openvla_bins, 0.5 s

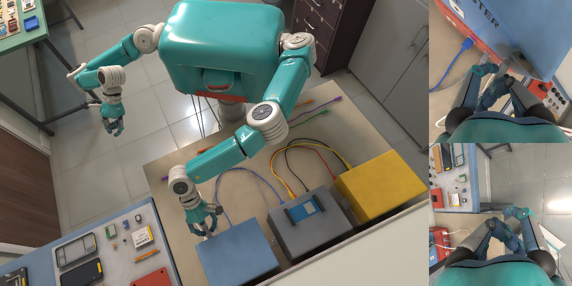R -372 -40 1021, -17 83 53, 47 -40 79, 0, tips 0 24 80, 13 0 123, 0 -5 97, -13 0 123. L -23 278 882, 34 81 48, 28 40 -87, 0, tips 0 -24 80, 13 0 123, 0 5 97, -12 0 123. Base. Camera 1021, -13 -44 -89

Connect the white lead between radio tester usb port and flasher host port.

128 128 128 128 128 128 0 128 128 128 128 128 128 128 128 128 128 128 128 129 130 128 128 128 128 0 128 128 128 128 128 128 128 128 128 128 128 128 128 128 128
